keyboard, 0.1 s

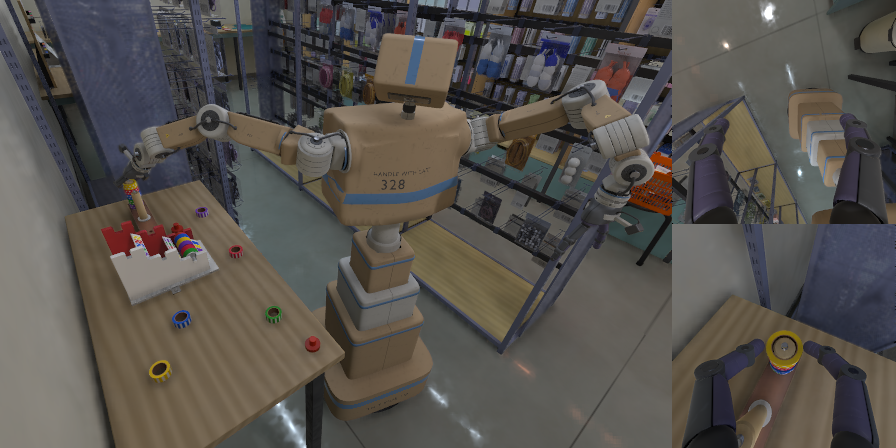R -704 633 1047, -65 66 37, 49 0 87, 45, tips 0 -31 146, 0 31 147. L 637 537 644, 0 100 0, -94 0 -35, 126, tips 0 75 146, 0 -74 147. Base. Camera 772, 3 60 80, 100 -5 0

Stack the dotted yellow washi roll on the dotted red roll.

R> d4 r9 s14 q2 z20 thumb 0 1 0
